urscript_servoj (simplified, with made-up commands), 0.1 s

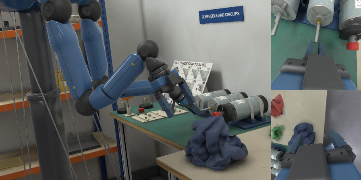R joints 12 6 125 0 -105 33, 506 -306 259, 43 -9 -90, -65 -72 -24, 94. L joints 1 -4 95 -27 -56 42, 537 310 79, 56 39 -73, 58 -82 0, 20. Torso joints 753. Camera 595 -1547 562, -19 97 -18, 98 17 -11
right: servoj([0.2082, 0.1011, 2.1855, -0.0012, -1.8313, 0.5733])
right: rq_move(0)
left: servoj([0.0203, -0.0650, 1.6548, -0.4784, -0.9809, 0.7410])
left: rq_move(201)
set_torso([0.753])

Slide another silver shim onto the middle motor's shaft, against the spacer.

right: servoj([0.2082, 0.1015, 2.1845, -0.0012, -1.8310, 0.5733])
left: servoj([0.0275, -0.0551, 1.6444, -0.4736, -0.9796, 0.7358])
left: rq_move(214)
